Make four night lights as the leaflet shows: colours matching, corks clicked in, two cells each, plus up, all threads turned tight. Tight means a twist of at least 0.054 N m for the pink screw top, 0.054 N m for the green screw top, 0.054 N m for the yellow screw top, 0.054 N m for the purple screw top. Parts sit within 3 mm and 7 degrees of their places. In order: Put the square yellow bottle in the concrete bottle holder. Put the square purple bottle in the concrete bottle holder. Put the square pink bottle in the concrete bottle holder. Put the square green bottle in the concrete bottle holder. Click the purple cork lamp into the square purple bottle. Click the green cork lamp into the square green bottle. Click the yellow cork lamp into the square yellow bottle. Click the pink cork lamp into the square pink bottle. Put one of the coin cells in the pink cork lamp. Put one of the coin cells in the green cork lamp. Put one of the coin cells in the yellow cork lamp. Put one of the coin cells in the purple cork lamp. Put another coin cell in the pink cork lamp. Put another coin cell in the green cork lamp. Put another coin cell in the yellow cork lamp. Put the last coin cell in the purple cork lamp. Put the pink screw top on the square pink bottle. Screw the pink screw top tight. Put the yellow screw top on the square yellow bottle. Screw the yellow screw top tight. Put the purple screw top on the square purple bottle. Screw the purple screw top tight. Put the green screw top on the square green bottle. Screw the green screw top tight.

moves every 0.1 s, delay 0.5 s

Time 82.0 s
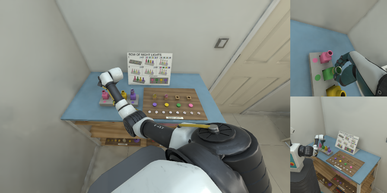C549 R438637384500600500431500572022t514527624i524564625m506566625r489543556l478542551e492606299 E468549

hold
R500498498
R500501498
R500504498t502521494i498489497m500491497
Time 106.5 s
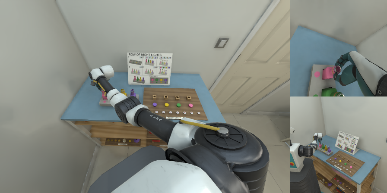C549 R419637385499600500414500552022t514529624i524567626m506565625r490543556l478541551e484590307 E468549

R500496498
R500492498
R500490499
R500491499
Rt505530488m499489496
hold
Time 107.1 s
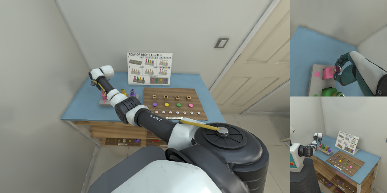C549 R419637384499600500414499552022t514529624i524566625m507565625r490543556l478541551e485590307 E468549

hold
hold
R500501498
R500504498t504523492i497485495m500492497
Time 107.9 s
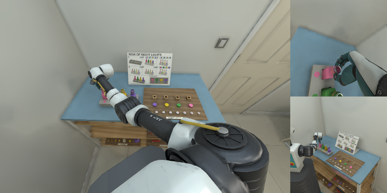C549 R419635384499600500414500552022t514528624i524566625m506565625r490543556l478541551e484590307 E468549

Rt500492500i500508500m500509500r500498504l500499504
Rt500494500i499505500m500506500r500499503l500499503
Ri499502499r500498507l501498506
Rr500499504l500500503
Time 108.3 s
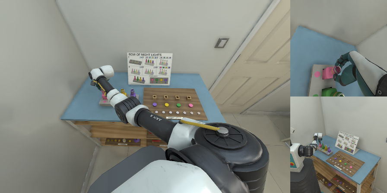C549 R419637384499600500414500552026t514526624i524568626m506566625r490543556l478541551e484590307 E468549

Rt501500500i500499500r500500504l500500503
R500494498r500500502l500500502
R500487498r500500502
R500480498
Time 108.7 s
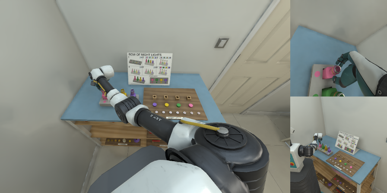C549 R419637384500600500414500552040t514520624i524575626m506574625r490542559l478540554e484590307 E468549

R500477498r500499502l501500501
R500481498
hold
hold
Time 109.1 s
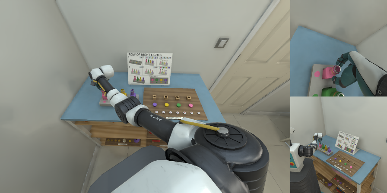C549 R419636384500600500414500552040t515519624i524574625m506574625r490541564l478540558e484590307 E468549

Rl500499501
hold
hold
Rt500497501i499505501m500496498
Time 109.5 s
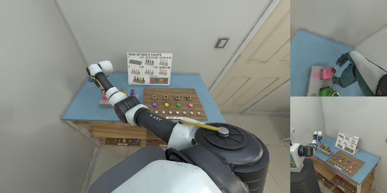C549 R419629384500600500414500552039t515519624i524574625m506574625r490540566l479540559e484589307 E468549

Rt500487502i497515502m499481487
Rt500477501i496523501m499474471
Rt500474498i495525497m500476457
Rt500481497i494517496m501488468
Rm501499483
Rm501500492
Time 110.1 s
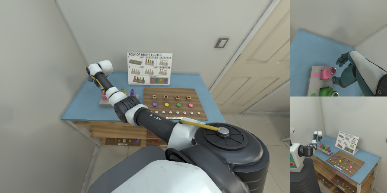C549 R419629384500600500414500552041t515518625i523577626m506571623r490540566l479539560e484589307 E468549

hold
R499497498t500505501i499494501
R500490498t500511501i500488502
R503482497t500514501i500488501
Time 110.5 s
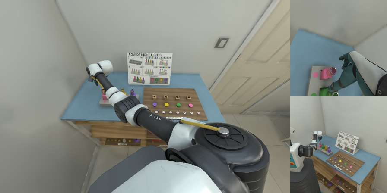C549 R419629384500600500414500552066t515492624i518601625m505544582r490540566l479539560e484589307 E468549

R515473493t500512497i500487494
R529472488500500499500t500511492i500488489
R544482483t501513483i501487483
R553497480i501490488
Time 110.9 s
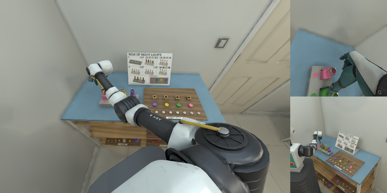C549 R419629384500600500414500552067t515491624i515602625m506544574r490540566l479539560e484589307 E468549

R557511479t500511490i501490494
R556516479t500511496i501490498
R556519480t501510499i501494500
R555519480t501507500i501495500
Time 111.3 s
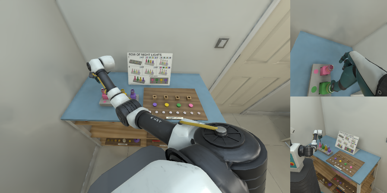C549 R427619382500600500414500552040t515508619i515583617m506544574r490540566l479539560e485593306 E468549

R556520479t500500499i501496498m500500499r500500499l500501499
R556519479t500497500i500498500m499500500r499500500l500501500
R556520479t501500500m500500501
R556519480500500500500t501503500m500500501
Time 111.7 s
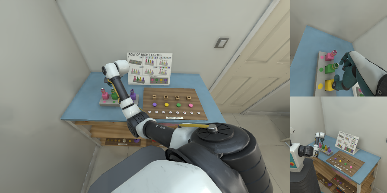C549 R448624374500600500415500552019t516522607i517570608m506544574r490540566l479539560e495609299 E468549

R555519480t500506498i501494498m500500499r500500499l500500499
R555519480t500512495i502487494m500500497r501500497l500500497
R554522479t500500501i500501500m500500501r501500500l501499500
R551525480t500497502m500500501l501500501
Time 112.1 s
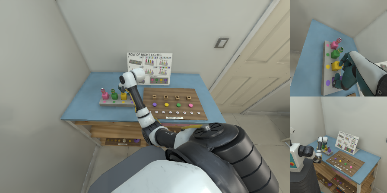C549 R470632367500600500414500552016t517524606i518566607m506544574r490540566l479539559e512622294 E468549

R544529482m500500502r500500502
R535531486l500500501
R524534490
R515534494
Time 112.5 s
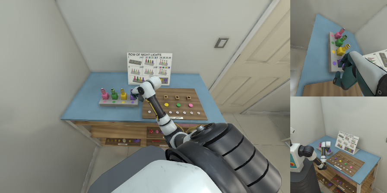C549 R492640360500600501415500552003t517533604i519558604m506543572r490540564l478540558e541629288 E468549

R506528498
R502522499
R500512500
hold
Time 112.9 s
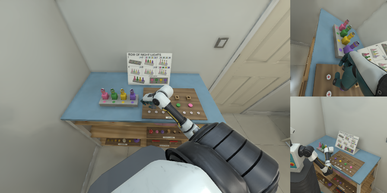C549 R508652354500600501414500552012t517528606i518566607m506543574r490540566l479539560e572624281 E468549

R499499500
hold
hold
hold
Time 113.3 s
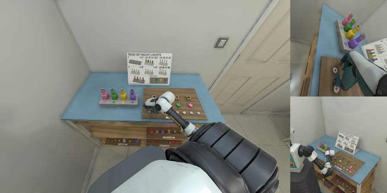C549 R511662353500600500414500552012t517528606i518566607m506543574r490540566l479539560e576623276 E468549

hold
R498499501
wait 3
R499503500
R498507500
R498509500
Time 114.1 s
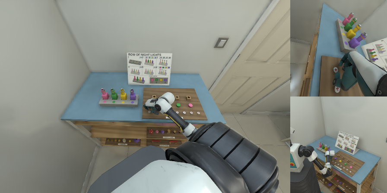C549 R511663353500600500414500552012t517528606i518566607m506543574r490540566l479539560e575624275 E468549

R498508500
R499505500
hold
hold
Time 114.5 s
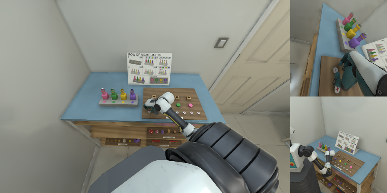C549 R511664353500600500414500552012t517528606i518566607m506543574r490540566l479539560e575624275 E468549

Rt500505500i500495500
hold
hold
Rt500502500i500495500
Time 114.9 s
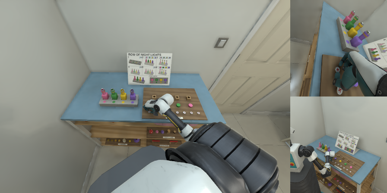C549 R511667353500600500414500552012t517528606i518566607m506543574r490540566l479539560e573626274 E468549

Rt500498499i500499499
Rt500500498i500497498m500500498r500500498l500500498
Rt500502498m500500497r500500497l501500497
Rt501503499i501496499m500500497
Rm500500497r500500497l501501497
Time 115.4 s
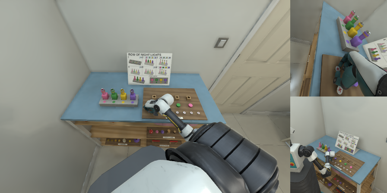C549 R511667353500600500414500552006t517532607i518562608m506543574r490540566l479539560e573626274 E468549

Rt500503499m500500497r500500497
Rm500500497r500500497l500500498
Rm500500497r500500497l500500498
hold
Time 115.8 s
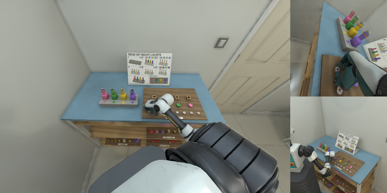C549 R511667353500600500414500552006t517531606i518561607m506543573r490540564l479539558e573626274 E468549

R499500500m500500497r500501498l500501498
hold
hold
R499493500m500501499r499501499l500501499
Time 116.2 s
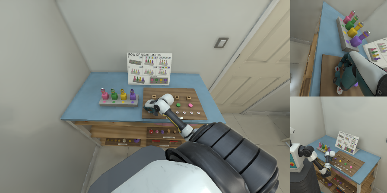C549 R511667353500600500414500552006t518531607i518561608m506543569r490540561l479540555e573625274 E468549

R496484500
R486471501
R473462502
R459461504
R450467505499500499500
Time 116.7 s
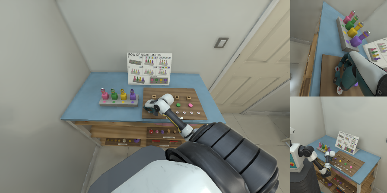C549 R511667353500600500414500552006t518532607i518561608m506543565r491541558l479541553e573625274 E468549

R444473507
R442476508
R442478511
R443479514
